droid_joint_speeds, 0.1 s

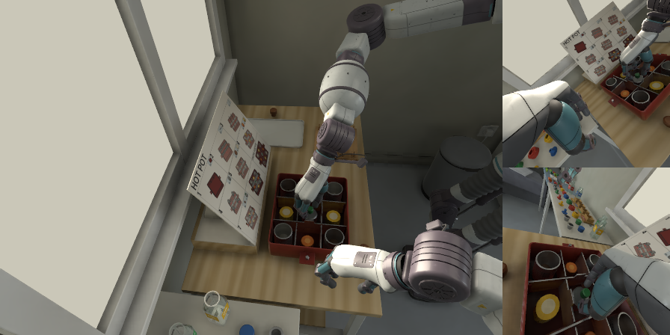R joints 93 13 -101 93 48 -47 44, 643 235 78, 0 0 -100, 62 78 0, 16, tips 21 32 153, 23 84 155, 9 54 90. L joints -2 66 23 117 69 -63 2, 549 514 214, 0 0 -100, -97 25 0, 44, tips 21 -26 153, 30 -90 155, 6 -90 154. Torso joints 507. Base. Camera 654 819 928, 18 -64 -74, -98 -18 -9

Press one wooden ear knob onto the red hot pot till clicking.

[0.00, 0.00, 0.00, 0.00, 0.00, 0.00, 0.00, 0.87, 0.000, 0.000, 0.000, 0.000, 0.000, 0.000, 0.000, 0.000, 0.000, 0.00, 0.00, 0.00, 0.00, 0.00, 0.00, 0.00, 0.63, 0.000, 0.000, 0.000, 0.000, 0.000, 0.000, 0.000, 0.000, 0.000, 0.000, 0.000, 0.000, 0.00]
